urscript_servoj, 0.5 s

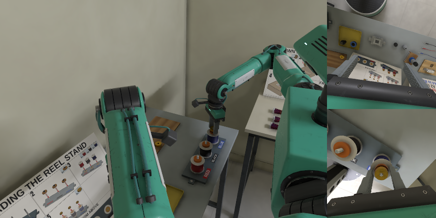R joints 93 76 -102 135 -96 83 23, 396 -326 894, 0 0 -100, 59 -81 0, 40. L joints 136 57 -110 114 120 -99 55, 465 285 1169, 0 0 -100, 0 100 0, 110. Torso joints 587. Base. Camera 228 643 1644, 33 -77 -55, -93 -37 -3
servoj([1.6214, 1.3192, -1.7727, 2.3532, -1.6719, 1.4490, 0.4063]) # right
rq_move(162) # right
servoj([2.3790, 0.9886, -1.9128, 1.9833, 2.0998, -1.7202, 0.9590]) # left
rq_move(0) # left
set_torso([0.587])
set_base([0.000, 0.000, 0.0000])

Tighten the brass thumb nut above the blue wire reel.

servoj([1.6155, 1.3157, -1.7755, 2.3540, -1.6837, 1.4471, -0.6941]) # right
servoj([2.3761, 0.9907, -1.9152, 1.9885, 2.0960, -1.7153, 0.9605]) # left
set_torso([0.590])
set_base([0.000, 0.000, -0.0002])
